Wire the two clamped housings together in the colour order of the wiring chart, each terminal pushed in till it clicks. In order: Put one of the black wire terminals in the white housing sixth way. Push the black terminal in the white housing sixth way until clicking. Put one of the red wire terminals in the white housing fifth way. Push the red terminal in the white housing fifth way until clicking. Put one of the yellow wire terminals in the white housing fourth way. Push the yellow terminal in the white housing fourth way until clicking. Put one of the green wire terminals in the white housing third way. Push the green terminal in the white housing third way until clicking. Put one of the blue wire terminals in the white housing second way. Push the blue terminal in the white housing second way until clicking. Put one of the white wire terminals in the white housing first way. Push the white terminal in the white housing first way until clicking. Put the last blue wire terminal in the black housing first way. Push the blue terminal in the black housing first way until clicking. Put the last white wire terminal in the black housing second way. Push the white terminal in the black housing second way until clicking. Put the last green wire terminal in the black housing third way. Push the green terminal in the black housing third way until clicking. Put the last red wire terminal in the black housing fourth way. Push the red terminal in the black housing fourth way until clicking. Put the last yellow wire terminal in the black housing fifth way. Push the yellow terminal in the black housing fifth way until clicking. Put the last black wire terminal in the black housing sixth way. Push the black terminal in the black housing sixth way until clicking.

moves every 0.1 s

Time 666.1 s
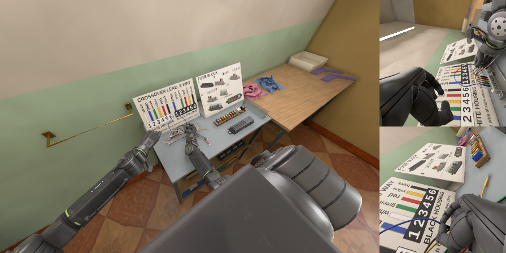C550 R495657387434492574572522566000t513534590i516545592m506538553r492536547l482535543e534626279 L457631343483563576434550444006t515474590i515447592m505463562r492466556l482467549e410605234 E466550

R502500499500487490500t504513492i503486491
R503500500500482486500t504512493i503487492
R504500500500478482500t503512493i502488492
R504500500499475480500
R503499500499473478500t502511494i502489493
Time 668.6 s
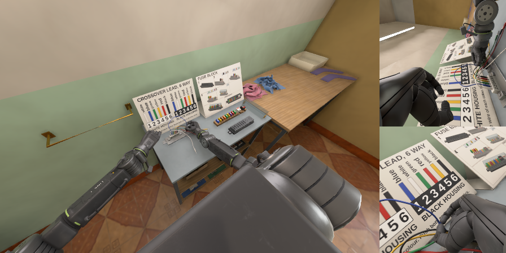C550 R495660387409528531532500595000t515532591i515546592m506537554r492535549l482535544e564619293 L457631343483563576434550444006t515474590i515447592m505463562r492466556l482467549e410605234 E466550

R500499498m500500503r500499503l500499502
R500498499t499503499m500500503l500499502
R500497499i500497499m500500503r500500502l500500502
R499495499l500500502
R499493499t500503499
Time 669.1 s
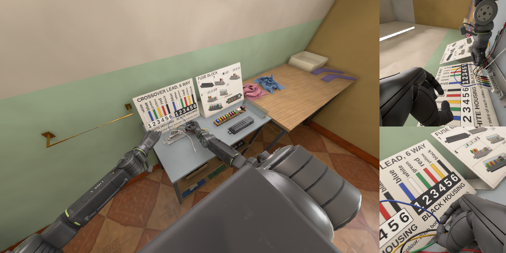C550 R495659386409528531532500595000t514532591i515546593m506536559r492535552l482534547e564619293 L457631343483563576434550444006t515474590i515447592m505463562r492466556l482467549e410605234 E466550

R498492499i500498499m500500501r500500501
R498492499
R498493499
Rm500500501
Rt500501499
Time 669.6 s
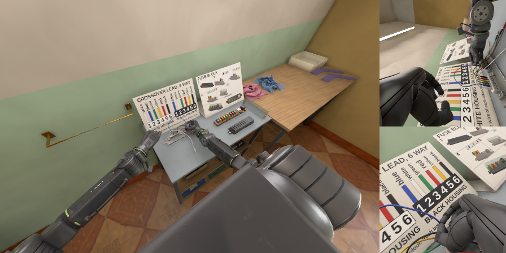C550 R494657386409528531532500595000t514534591i516545592m506536560r492535553l482533548e563620292 L457631343483563576434550444006t515474590i515447592m505463562r492466556l482467549e410605234 E466550

Rr500499501
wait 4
R499498499
hold
hold
R499498498
hold
R499499498
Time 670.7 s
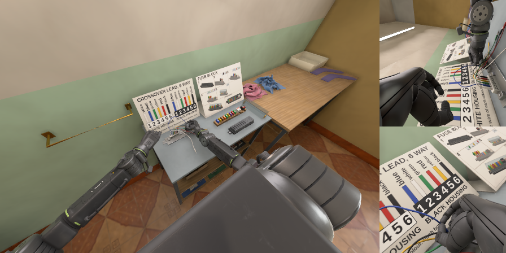C550 R494657386409528531532500595000t514534590i516545592m506536560r492534554l482533548e563620291 L457631343483563576434550444006t515474590i515447592m505463562r492466556l482467549e410605234 E466550

hold
hold
Rt501503499i501496498
Rt501506497i501493496m500500499r500501498l501500499
Rt502509495i502490494m500500497r500500498l500500498
R500499499t502510495r500500498
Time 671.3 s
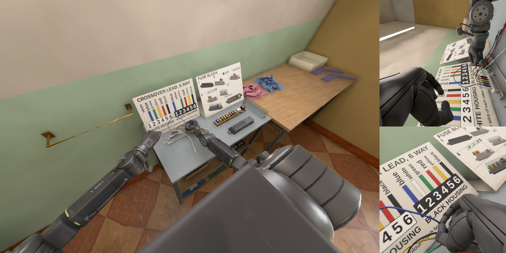C550 R494657386409528531532500595000t514534590i516544592m506536559r492534553l482534547e563620291 L457631343483563576434550444006t515474590i515447592m505463562r492466556l482467549e410605234 E466550

R500501499m500500497r500500498l500500498
R501502499t502510494m500500497r500500498l501501498
R501504498i502490493r500500498
R501506498m500500498r500500498l500501498
R501508498t501506497i501493496m500501498r500501498
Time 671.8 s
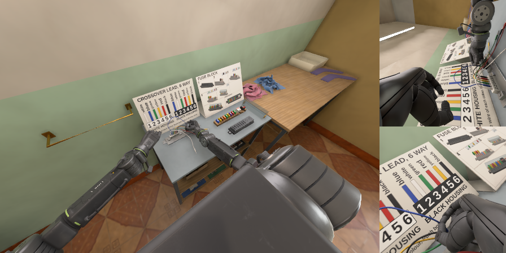C550 R494657387409527531532500595000t515535590i516544592m506536555r492534550l482535544e563620293 L457631343483563576434550444006t515474590i515447592m505463562r492466556l482467549e410605234 E466550

R501510498500500500500t501504498i501496498m500501500r500501499
R501510498m500500502r500501501l500499501
R501510498l500499502
Rm500500503r500500502l500499503
hold
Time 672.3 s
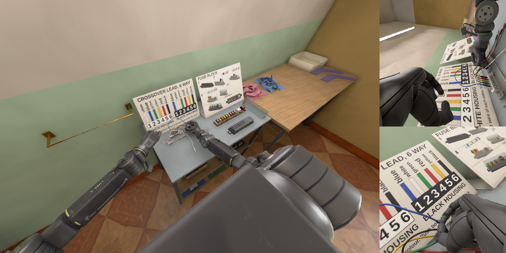C550 R494659387409527531532499595000t515534590i516544591m506537556r492535550l482534545e563619294 L457631344483563576434550444006t515474590i515447592m505463562r492466556l482467549e410605235 E466550

Rr500500501
hold
hold
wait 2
R500502499
R500499499
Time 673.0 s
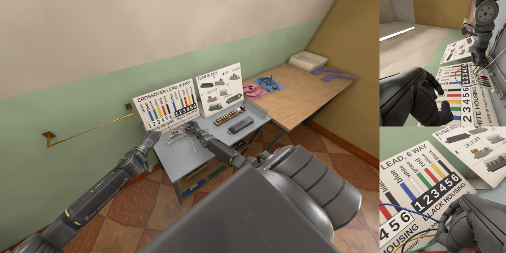C550 R494659387409527531532499595000t515534590i516544592m506537558r492535551l482534547e563619294 L457631344483563576434550444006t515474590i515447592m505463562r492466556l482467549e410605235 E466550

R500497499
R500496499r500500501
R500496499
R500495498
Rt501506497i501494497
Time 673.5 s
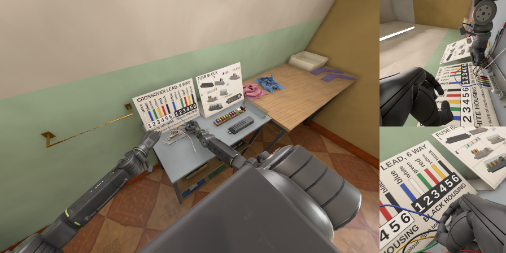C550 R495658386409528531532500595000t515534590i516544592m506537558r492535552l482534547e563619292 L457631343483563576434550444006t515474590i515447592m505463562r492466556l482467549e410605234 E466550

Rm500500499r500500499l501500499
Rt501507496i501493496
Rt501508496r500500498
Rt501508495i501492495m500500499
Rt501509495i501491494l500501499
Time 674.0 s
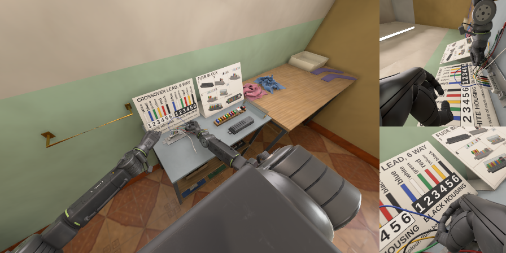C550 R495658386409527531532500595000t514534591i516544592m506537556r492535550l482534546e564620292 L457631343483563576434550444006t515474590i515447592m505463562r492466556l482467549e410605234 E466550

Rt501510494m500500499r499500499
Ri502490494m500500499
Rt502511494i502489493m500500498r500501498l500500499
Rt502511493i502489492
Rt502512492i502488491
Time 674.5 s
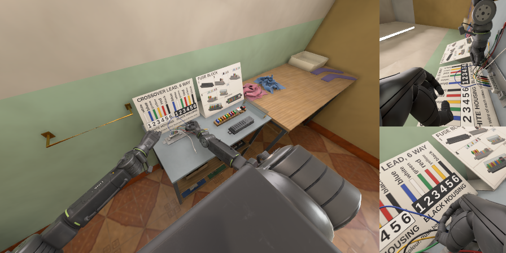C550 R495658386409527531532500595000t515535591i516544592m506537554r492536548l482534544e564619292 L457631343483563576434550444006t515474590i515447592m505463562r492466556l482467549e410605234 E466550

Rt502513492m500501499l500501499
Rr499500499
hold
Rm500500499
hold
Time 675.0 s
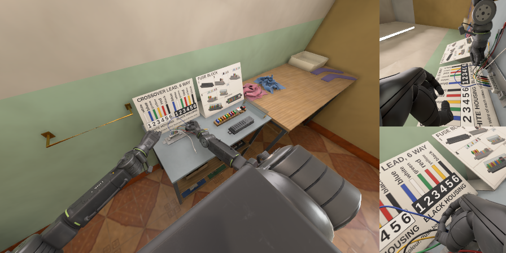C550 R495658386409527531532500595000t515535591i516544592m506538553r491536547l482535543e564620292 L457631343483563576434550444006t515474590i515447592m505463562r492466556l482467549e410605234 E466550

Rr500501499
hold
hold
hold
hold
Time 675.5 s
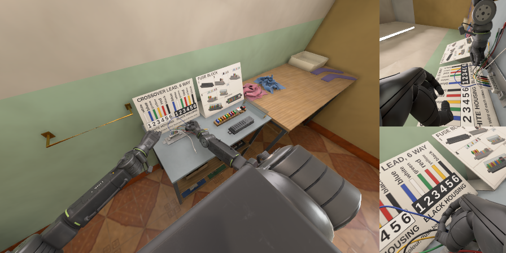C550 R495658386409527531532500595000t515535591i516544592m506538553r491536547l482535543e564620292 L457631343483563576434550444006t515474590i515447592m505463562r492466556l482467549e410605234 E466550

hold
hold
hold
hold
hold
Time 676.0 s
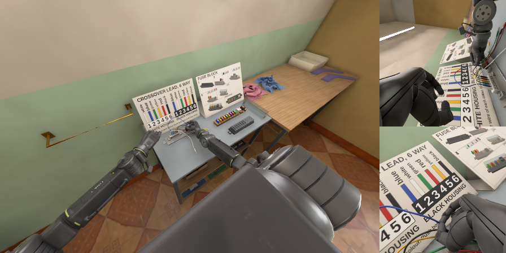C550 R495658386409527531532500595000t515535591i516544592m506538553r491536547l482535543e564619292 L457631343483563576434550444006t515474590i515447592m505463562r492466556l482467549e410605234 E466550

hold
hold
hold
hold
hold
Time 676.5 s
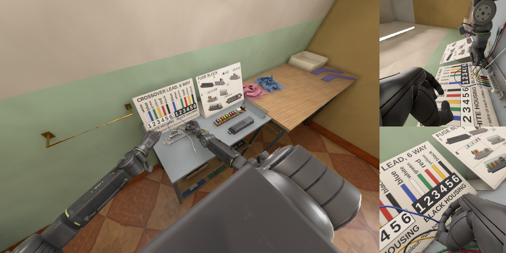C550 R495658386409527531532500595000t515535591i516544592m506538553r491536547l482535543e564619292 L457631343483563576434550444006t515474590i515447592m505463562r492466556l482467549e410605234 E466550

hold
hold
hold
hold
hold
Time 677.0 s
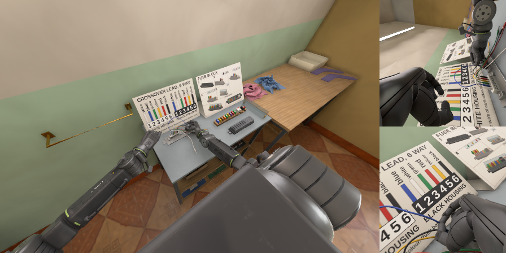C550 R495658386409527531532500595000t515535591i516544592m506538553r491536547l482535543e564619292 L457631343483563576434550444006t515474590i515447592m505463562r492466556l482467549e410605234 E466550

hold
hold
hold
hold
hold
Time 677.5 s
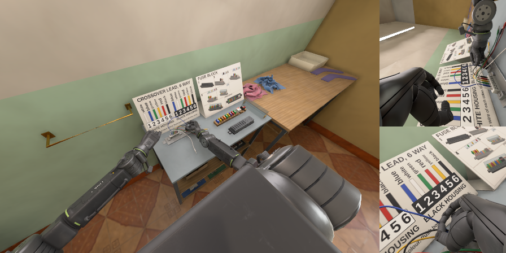C550 R495658386409527531532500595000t515535591i516544592m506538553r491536547l482535543e564619292 L457631343483563576434550444006t515474590i515447592m505463562r492466556l482467549e410605234 E466550

Rt502511492i502489492r500499500
Rt501504496i501496496m500499504r500500502l501499502
Rt500496499i499505499m499500505r501497505l501497504
Rt500492500i499508500m499498507r500498507l501498506
Rt500491500i498509500m500499506
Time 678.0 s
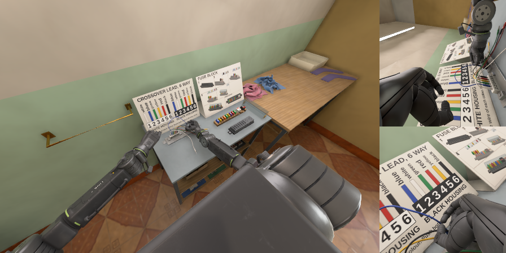C550 R495658386409527531532500595000t515530590i516550591m505536559r492534553l482533548e564619292 L457631343483563576434550444006t515474590i515447592m505463562r492466556l482467549e410605234 E466550

Rt500494501i499505501m500500502l500500503
Rm500500502r500500502
hold
R502499499500499500500m500500502
R507497497500498500500
R513494496500495499500
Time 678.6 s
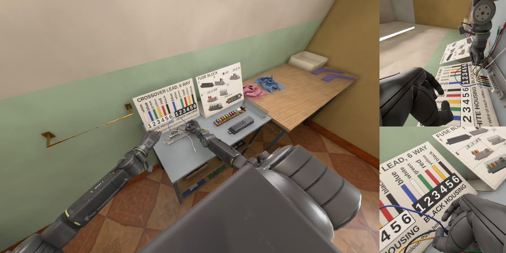C550 R495658386409527530531500595006t515526591i515553592m505536562r492534555l482533550e565619293 L457631343483563576434550444006t515474590i515447592m505463562r492466556l482467549e410605234 E466550

R519490494500492498500t500501500
R525484494499489494500
R531475493498485489500
R530470488496486484500
R525468481494492478500e539480489
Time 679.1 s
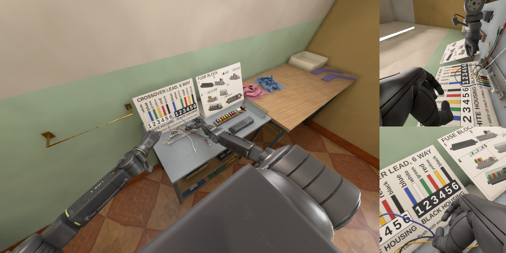C550 R505651384409537516517499599005t515527591i515553592m505536562r492534555l482533550e582607299 L457631343483563576434550444006t515474590i515447592m505463562r492466556l482467549e410605234 E466550

R516471473492501474500e513511460
R510476468493510472500e487533445
R508482465494517471500
R507488461494522471500
R506492457494524472500
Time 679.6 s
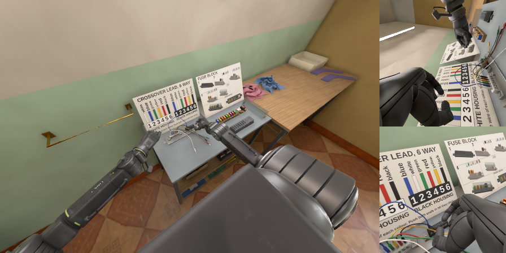C550 R509644372430569519527501596005t515527591i515553592m505536562r492534555l482533550e580616281 L457631343483563576434550444006t515474590i515447592m505463562r492466556l482467549e410605234 E466550

R504494452495524473500
R502498448495524473500
R501503445495524473500
R500513446495523474500
R500528451495520477500e459510464
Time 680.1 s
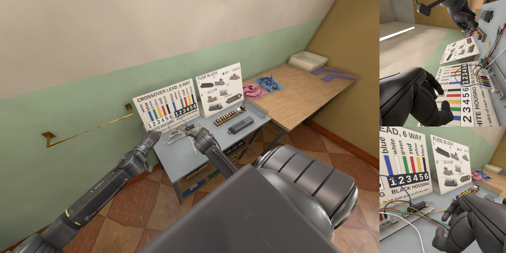C550 R512646353467590530555492583005t515527591i515553592m505536562r492534555l482533550e564625265 L457631343483563576434550444006t515474590i515447592m505463562r492466556l482467549e410605234 E466550

R499539459496516482500e461506463
R499543469496511487500e468503468
R499537478498507491500
R500524487
hold
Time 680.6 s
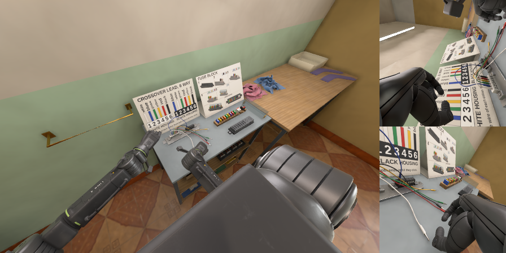C550 R513660341489595530565484574005t515527591i515553592m505536562r492534555l482533550e553626253 L457631343483563576434550444006t515474590i515447592m505463562r492466556l482467549e410605234 E466550

hold
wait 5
R501500500
hold
hold
hold
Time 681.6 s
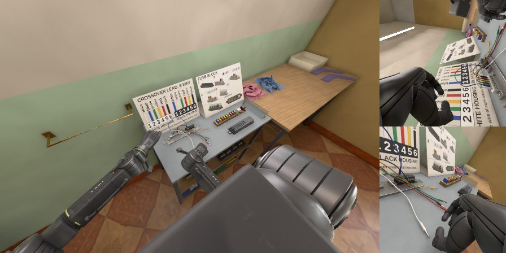C550 R513661341490595530565484574005t515527591i515553592m505536562r492534555l482533550e553626253 L457631343483563576434550444006t515474590i515447592m505463562r492466556l482467549e410605234 E466550

R497507511490501497500i500499500e475504513
R493515522481502494500t500502499i500497499e445505521
R491522527475503492500t500501500i500499500e429503527
R490525524477502493500e432498527
R492523515483501495500
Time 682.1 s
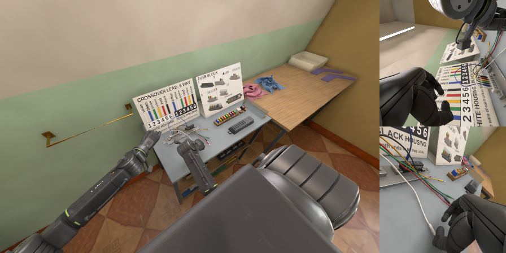C550 R511668348498600506567497574004t515528590i515552592m505536562r492534555l482533550e535627260 L457631343483563576434550444006t515474590i515447592m505463562r492466556l482467549e410605234 E466550

R495520507
R499516502e497500511
R500513500e506501509
R501508500
hold
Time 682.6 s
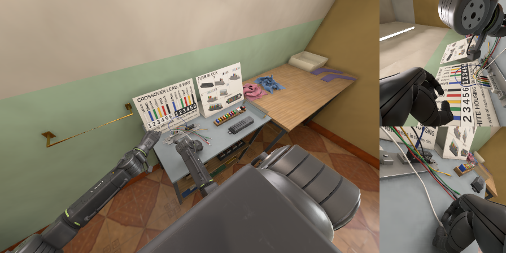C550 R510674349500600501567499574004t515528591i515552592m505536562r492534555l482533550e531627264 L457631343483563576434550444006t515474590i515447592m505463562r492466556l482467549e410605234 E466550

hold
hold
Rt500501500i500497500
Rt500504500i501495500
Ri501495500
R500500499t500504500i501495500
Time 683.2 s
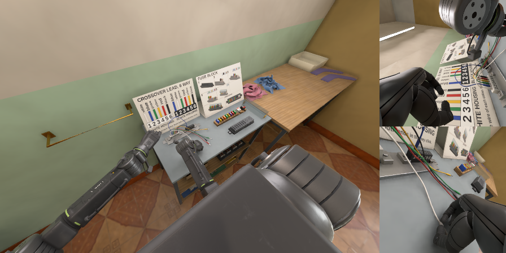C550 R510675349500600501567500575000t515530591i516548592m505536562r492534555l482533550e532627264 L457631343483563576434550444006t515474590i515447592m505463562r492466556l482467549e410605234 E466550

Rt500499500i500499500
Rt500501498i500498498m500500499r500500499
Rt500503497i500497497m500500497r500500497l500500498
Ri500497498l501500498
Ri500497499m500500497
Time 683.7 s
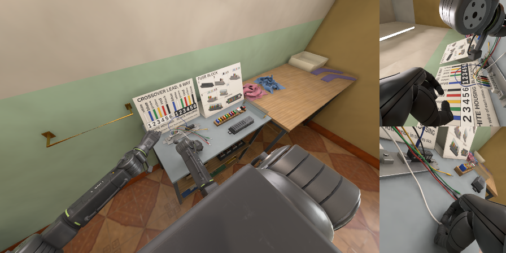C550 R510675349500600501567500575000t514531589i516546590m505536560r492534553l482533548e532627264 L457631343483563576434550444006t515474590i515447592m505463562r492466556l482467549e410605234 E466550

Rt501503499m500500497r500500498l501500498
Rr500500498
Rm500500497r500500498l500500498
Rr500500498l500500498
R501497499t501507497i501493497m500501498r500501499l500501499
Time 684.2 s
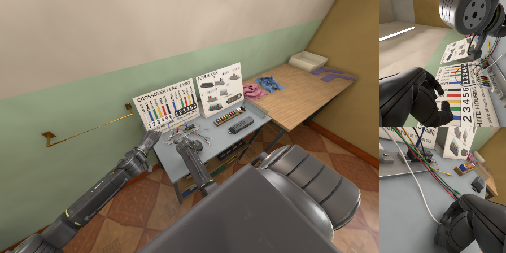C550 R510675349500600501567500575000t515531590i516545591m505537556r492534550l482533545e532627264 L457631343483563576434550444006t515474590i515447592m505463562r492466556l482467549e410605234 E466550

R501494499500499500500t501508496m500501500
R502490500499498500500t501509496i501492496m500500501
R502487501500496500500t502510496i502491495e498500499
R502485503500495500500t502510495i502490494e497499498
R502483504500494500500t502511494e496499498
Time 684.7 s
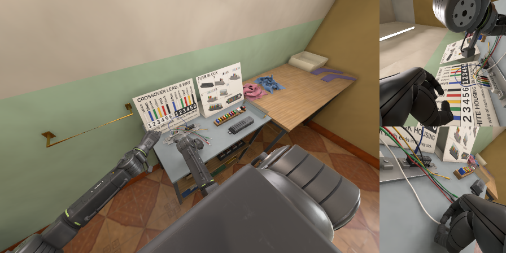C550 R510671350500600500563500577000t515532590i516545592m505537556r492534550l482534545e531627264 L457631343483563576434550444006t515474590i515447592m505463562r492466556l482467549e410605234 E466550

R503478506503495504500i503489493e505500498
R503472508509498513500e519503497
R504467509514501521500t502512493i503488492e533503495
R504464509517503526500e529502487
R504463510519503529500t502514492i503487491e521500483
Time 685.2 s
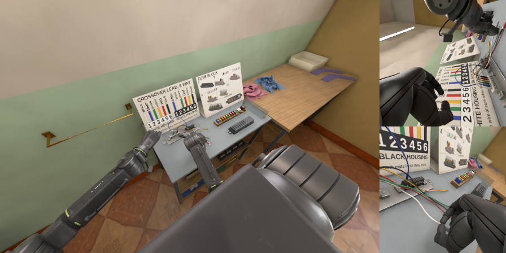C550 R510659354478597514562502578000t515532590i516545592m505537556r492534550l482534545e538628262 L457631343483563576434550444006t515474590i515447592m505463562r492466556l482467549e410605234 E466550

R503464512519503530500e515500482
R502467515519502531500t502515491i503486490m500500499r500501499
R501470519518501531500
R500475524517499531500t503516490i504485489l500501499
R498479529516498532500i504484488
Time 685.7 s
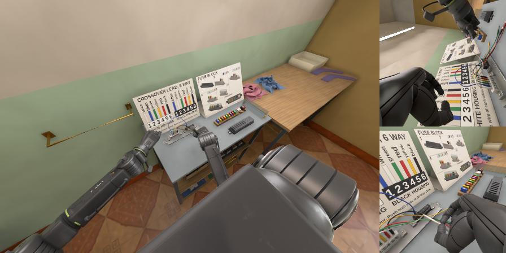C550 R509646362442573536561510579000t514533590i516545592m505537555r492535549l482534545e544627257 L457631343483563576434550444006t515474590i515447592m505463562r492466556l482467549e410605234 E466550

R496485534516496532500
R494489539515494532500t503517489i504483487m500501499r500500499
R492494543515493532500
R490498546515494532500t503518488i504482486l500500499
R490506546515499532500t504519487m500500499
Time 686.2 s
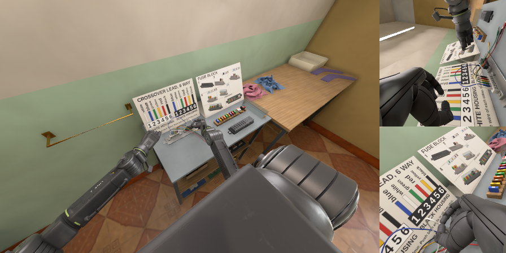C550 R504642379415533540547518586000t514533590i516545592m505538554r492535548l482535544e554627268 L457631343483563576434550444006t515474590i515447592m505463562r492466556l482467549e410605234 E466550

R489514542515506530500i505481485
R489522534514515526500t504520486i505481484r499501499
R488528522511522520500
R488529510508525514500t504521485i505480483m500500499
R488527501505524510500
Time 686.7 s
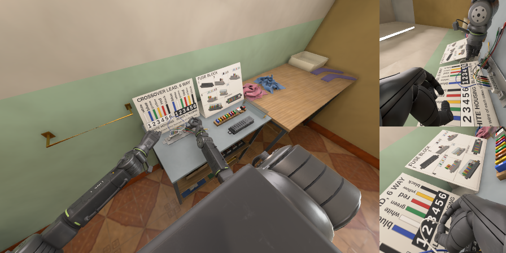C550 R501649391421498561560520578000t515533590i516545592m506538553r491536548l482535544e545627278 L457631343483563576434550444006t515474590i515447592m505463562r492466556l482467549e410605234 E466550

R489523496503521507500
R492519495502517506500
R495514495501512504500
hold
hold
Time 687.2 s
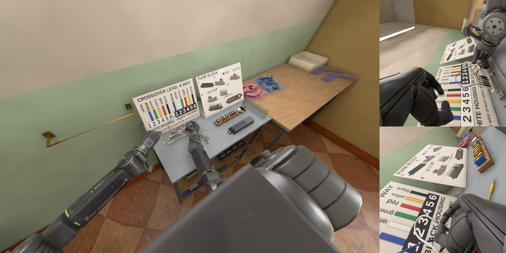C550 R499655390434491575572523566000t515533590i516545592m506538553r491536548l482535544e530626277 L457631343483563576434550444006t515474590i515447592m505463562r492466556l482467549e410605234 E466550

Rt504522483i505479482r500500499l500500499
hold
hold
R498502499e503500505
R497503499e504499506
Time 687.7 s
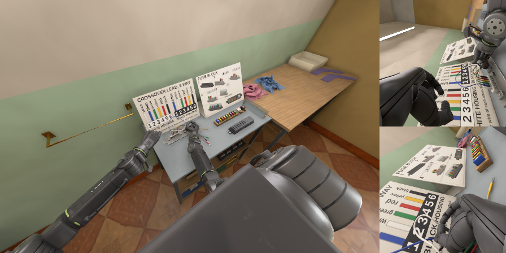C550 R499656390435491575572523565000t515533591i516545592m506538553r491536547l481535543e530626277 L457631343483563576434550444006t515474590i515447592m505463562r492466556l482467549e410605234 E466550

R497504499e505499507
R499504499e504499506
R499504499e505500506
R500504499
R500504499
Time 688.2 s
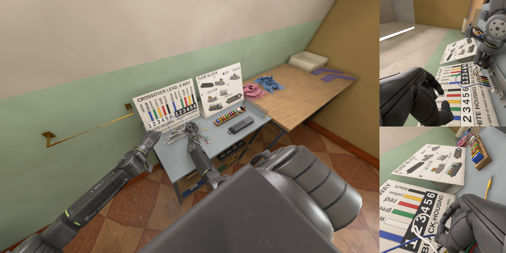C550 R498658390435491575572523565000t515533591i516545592m506538553r491536547l481535543e532625280 L457631343483563576434550444006t515474590i515447592m505463562r492466556l482467549e410605234 E466550

R500504498t504521484i505480483
R500503498t503517489i504483488m500501499r500501499l500501500
Rt502516490i503484489
Rt503518488i504483487
Rt503520486i505481484
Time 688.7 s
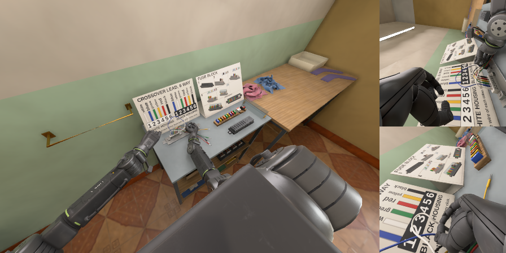C550 R498658390435491575572523565000t515533591i516544592m506538552r491537546l481536542e532625280 L457631343483563576434550444006t515474590i515447592m505463562r492466556l482467549e410605234 E466550

Rt503522484i505479482r500500501
Rt504523483i506478481
R500502499500499499500t503520486i505481484
R500502499500498499500t502517488i504483487
R500502498500495496500t502516490i504484489
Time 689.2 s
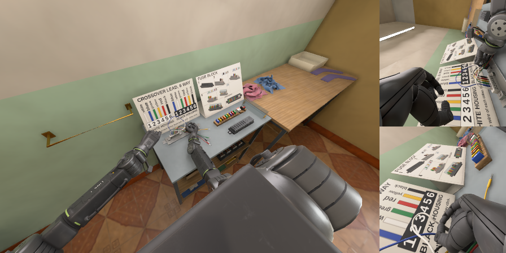C550 R498658390434491574572522566000t515533591i516544592m506538552r491537547l481536543e533625281 L457631343483563576434550444006t515474590i515447592m505463562r492466556l482467549e410605234 E466550

R501501498499490492500t502514491i504486490
R501501498499485488500t501514492i503486491m500499501
R501500497499480484500t501513492i503487491
R502500497499476481500t501512493
R502500496499474479500i503488492
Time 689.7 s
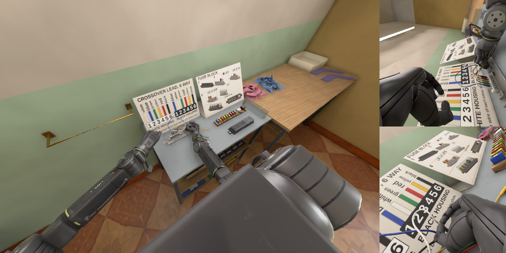C550 R498658389418506558558510581000t515533591i516544593m506537553r491537547l481536543e544626282 L457631343483563576434550444006t515474590i515447592m505463562r492466556l482467549e410605234 E466550

R502500496499473478500
R502500496499474479500
R502501496499478482500t501512493
R503502495i503489492
R502504496
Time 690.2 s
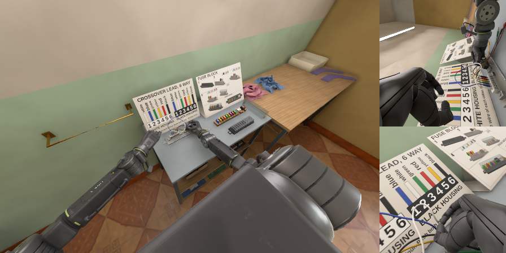C550 R497659388409526533534500594000t516532591i516545593m506537553r491537547l481536543e562620292 L457631343483563576434550444006t515474590i515447592m505463562r492466556l482467549e410605234 E466550

R501504498
R501504499
R501503499
hold
hold
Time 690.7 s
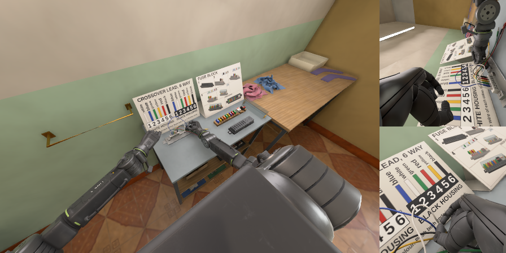C550 R497660388409527531532500595000t516532591i515545593m506537553r491537547l481536543e564619294 L457631343483563576434550444006t515474590i515447592m505463562r492466556l482467549e410605234 E466550

hold
hold
R500501499t500509495i502490494
R499500499t499507496i502492495
Rt499506497i501494496l501499500
R499499499t498505497m500500501r500499501l501499501
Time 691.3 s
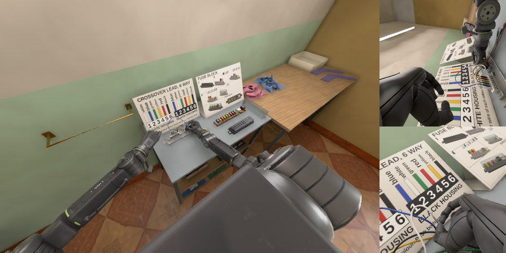C550 R497660388409527531532500595000t516532592i518545593m506537553r491537547l481536543e564619294 L457631343483563576434550444006t515474590i515447592m505463562r492466556l482467549e410605234 E466550

Rt499504497i499496497m500500502l501499502
Rt499504498i501496498m500500503r500499502
Rm500499503r500499503l500499502
Rt500503498m500499503l500499502
R500498499i500497498m500500503r500499503l500499502
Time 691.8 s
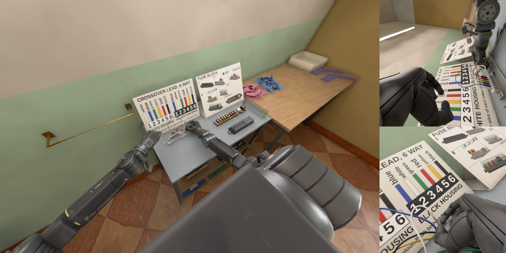C550 R497660388409527531532500595000t515531591i516545593m506537557r492535550l482534545e563619294 L457631343483563576434550444006t515474590i515447592m505463562r492466556l482467549e410605234 E466550

R499497499l501500502
R499494499m500500502l501500502
R499492499t500503499r500500501
R499491499r500500501
R498490499m500500501
